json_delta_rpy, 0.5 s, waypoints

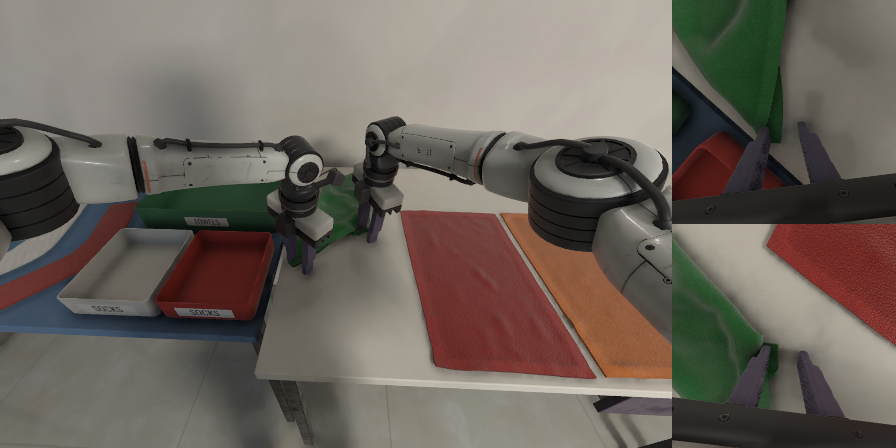R 648 -77 836, 11 5 -99, -90 -42 -13, 39. L 549 81 836, 8 9 -99, -65 -75 -12, 39. Base. Head 0 41. Camera 153 0 1293, 75 0 -66, 0 -100 0

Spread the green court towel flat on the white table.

{"right": {"position": {"x": 6.8, "y": 3.2, "z": -1.3}, "rotation": {"roll": 1.2, "pitch": -2.5, "yaw": 0.0}, "grip": 0.14}, "left": {"position": {"x": 5.1, "y": 5.5, "z": -2.6}, "rotation": {"roll": 2.2, "pitch": -1.8, "yaw": -0.1}, "grip": 0.14}, "base": {"forward": -0.2, "left": 0.0, "turn_left": 0.0}}
